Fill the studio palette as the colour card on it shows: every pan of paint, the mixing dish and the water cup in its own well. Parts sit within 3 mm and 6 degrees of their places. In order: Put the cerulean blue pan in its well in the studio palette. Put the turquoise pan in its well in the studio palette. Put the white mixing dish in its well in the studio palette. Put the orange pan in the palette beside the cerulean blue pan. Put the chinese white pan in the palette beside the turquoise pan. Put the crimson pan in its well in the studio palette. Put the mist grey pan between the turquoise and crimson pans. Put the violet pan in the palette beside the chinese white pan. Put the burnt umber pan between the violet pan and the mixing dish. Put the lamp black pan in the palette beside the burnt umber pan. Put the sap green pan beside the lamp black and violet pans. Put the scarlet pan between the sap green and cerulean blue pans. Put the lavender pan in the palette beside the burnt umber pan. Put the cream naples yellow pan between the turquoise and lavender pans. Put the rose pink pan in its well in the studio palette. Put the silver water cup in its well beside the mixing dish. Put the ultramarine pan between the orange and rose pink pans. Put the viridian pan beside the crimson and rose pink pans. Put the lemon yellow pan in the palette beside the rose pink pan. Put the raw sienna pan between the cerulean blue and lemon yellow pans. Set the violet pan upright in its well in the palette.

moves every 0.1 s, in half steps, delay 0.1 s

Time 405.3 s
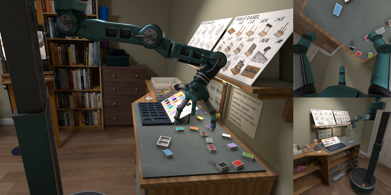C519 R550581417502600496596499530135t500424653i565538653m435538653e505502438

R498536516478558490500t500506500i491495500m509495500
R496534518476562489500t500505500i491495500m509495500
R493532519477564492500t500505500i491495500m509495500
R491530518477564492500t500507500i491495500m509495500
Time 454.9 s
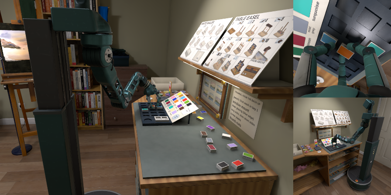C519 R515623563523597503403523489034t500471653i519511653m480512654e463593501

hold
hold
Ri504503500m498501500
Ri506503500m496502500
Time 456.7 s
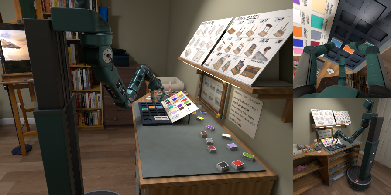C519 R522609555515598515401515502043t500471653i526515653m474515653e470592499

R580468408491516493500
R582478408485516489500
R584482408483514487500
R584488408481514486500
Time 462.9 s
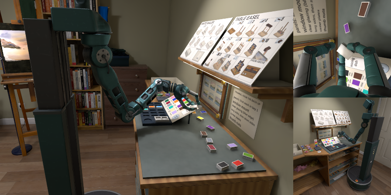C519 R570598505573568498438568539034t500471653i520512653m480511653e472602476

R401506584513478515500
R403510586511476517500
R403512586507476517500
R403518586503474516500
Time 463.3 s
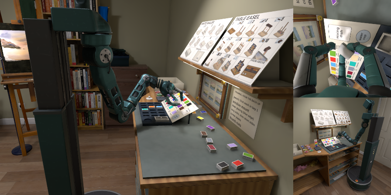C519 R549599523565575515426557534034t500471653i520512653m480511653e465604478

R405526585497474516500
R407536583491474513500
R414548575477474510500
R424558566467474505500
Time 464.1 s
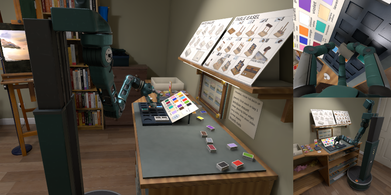C519 R516615552549586512414550494034t500471653i520512653m480511653e456602486

hold
R502500498502500502500
hold
hold
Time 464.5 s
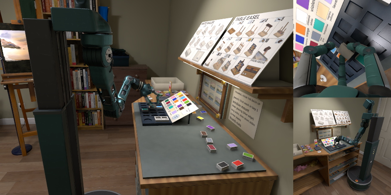C519 R516616552549586510414550492034t500471653i520512653m480511653e455602487

R500514500502500504500
R500528500501500508500
R502528498
R502520500
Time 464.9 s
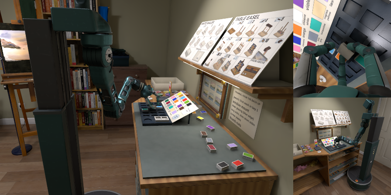C519 R516619552547588511412547492034t500471653i520512653m480511653e456602486

R500512500
R498508498
R498504498500500502500
R500502498500498504500
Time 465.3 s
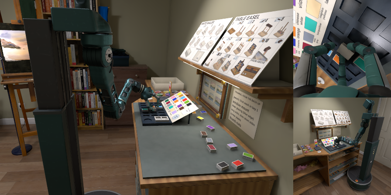C519 R516623552546588511412547492034t500471653i520512653m480511653e456603485

R502502498499498508500
R504502500499500512500
hold
hold
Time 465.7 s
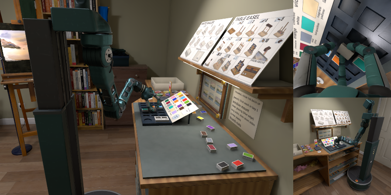C519 R516623552541591510410542492034t500471653i520512653m480511653e457602486

hold
Ri504503500m496502500
Ri505503499m495503499
hold
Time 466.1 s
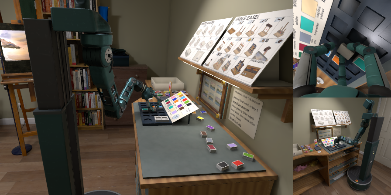C519 R516623552540591510409541492036t500471653i521512653m479512653e457602486

Ri506504500m495503499
Ri505503501m498501501
Ri504502502m499501502
Ri499500502m503498501
Ri495497501m505497501
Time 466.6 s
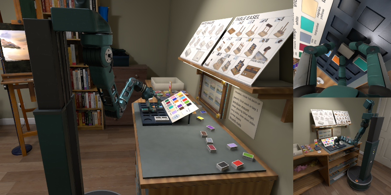C519 R516623552540591510409541492041t500471653i525515652m476514653e457602486

Ri495497501
Ri495497501m501500500
Ri498499501m498501500
Ri501500500m496502499
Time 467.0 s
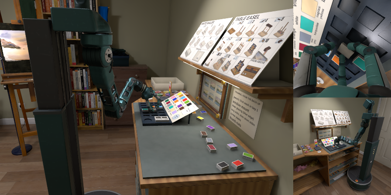C519 R516623552540591510409541492036t500470653i521512653m479512654e457602486

Ri503502499m495503499
R500496500i505503499
R500480498502502502500i505503499m499500500
R504462494510508505500m501499501
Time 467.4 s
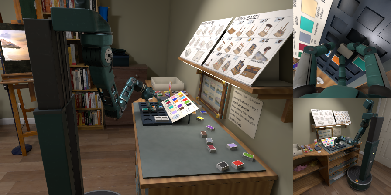C519 R516623552540591510409541492040t500471653i522513653m475514653e457602486

R513452485521518508500i501500500m502499500
R525450468531532513500i499499500
R540448447533546513500
R556450428527554512500
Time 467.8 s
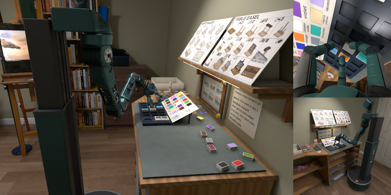C519 R518614548536591518407535510041t500470653i525514652m476514653e460601487

R565460415517554507500
R569470409508552505500
R572480407500552502500
R572486405496550500500
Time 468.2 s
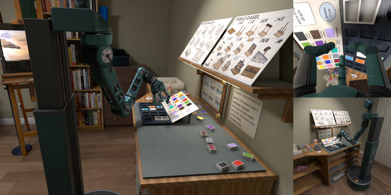C519 R532605531538591518417525550040t500470653i524514652m476514653e468600487

R570492405492546497500
R570494403488544497500
R570498403486542497500
R568502403486542497500
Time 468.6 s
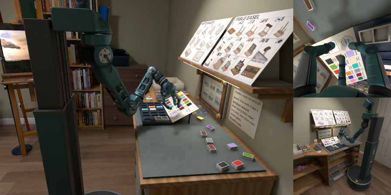C519 R547603509542591499440529575040t500470653i524514652m476514653e477597486

R568504403486540497500
R568506403484538497500
R566510403484536499500
R564514401484534501500
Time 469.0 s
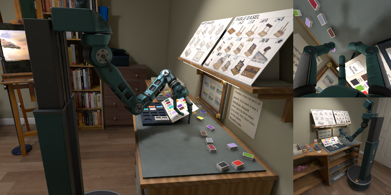C519 R562603487540589477465538586040t500470653i524514652m476514653e487593483

R562518401486532505500
R558524402487530509500
R554530406491526513500
R545534415495522518500
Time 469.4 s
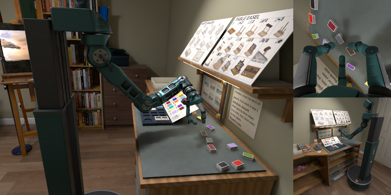C519 R576607465528587459485546587040t500470653i524514652m476514653e499586479

R534534432500518520500
R522530452503514518500
R511522469505508514500
R503514484503502510500
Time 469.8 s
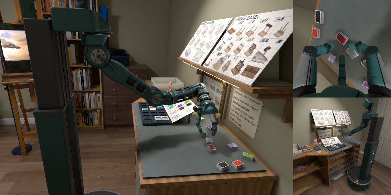C519 R583614450509589455491546588040t500470653i524514652m476514653e512575473

R500506494502500504500
hold
hold
hold
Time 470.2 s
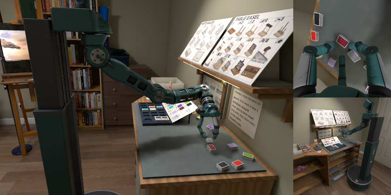C519 R583616447505590456490544589040t500470653i524514652m476514653e515572472

R501514490i502501501m498501500
R500526480i502501501
R500532474i502501500
R500530474
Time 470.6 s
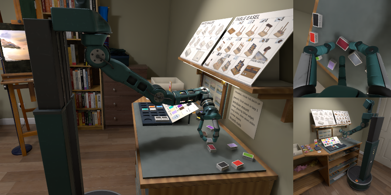C519 R583620445505590456490544589042t500470653i525515653m475515653e514573471

R500528478
R501524482
R503518486
R503512490
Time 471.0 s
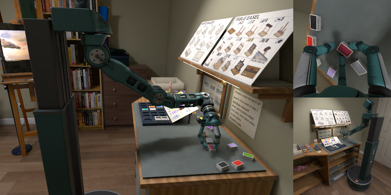C519 R583626440505590456490544589043t500470653i526515652m474515653e515573468

R500506494
hold
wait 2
Ri494497501m506496500
hold
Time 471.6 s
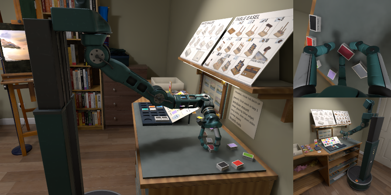C519 R584627439505590456490544589043t500470653i526515652m474515653e515573468

Ri494496500m506496500
hold
Ri495497498m504498499
Ri493496497m506497498
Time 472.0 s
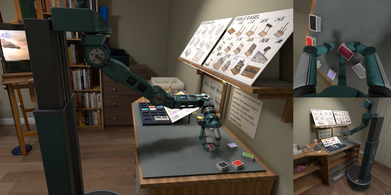C519 R584627439505590456490544589036t500470653i521512654m479512653e515573468

Ri491495496m507496497
Ri490494495m508495496
hold
Rm509495496
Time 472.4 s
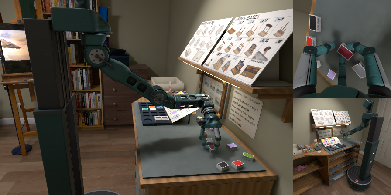C519 R584627439505590456490544589034t500471653i520511653m480512653e515573468

hold
hold
R500482500
R500466502
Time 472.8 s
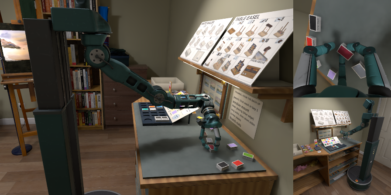C519 R584627439505590456490544589034t500471653i519511652m480512653e515573468

R496460506491498491500
R489460515481494482500
R477454536474490472500
R463448557473486466500
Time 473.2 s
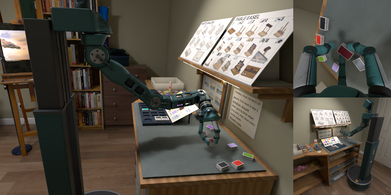C519 R583618441515585449492552585034t500471653i519511652m480512653e510579469

R447450580480480468500
R436456595490476473500
R433464605500476480500
R433472607505474488500
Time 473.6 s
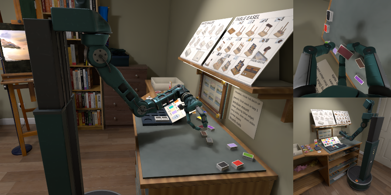C519 R571607459541572444493563577034t500471653i519511652m480512653e492593476

R433480609508472495500
R431486609512472497500
R431488609514472501500
R431490611514470505500
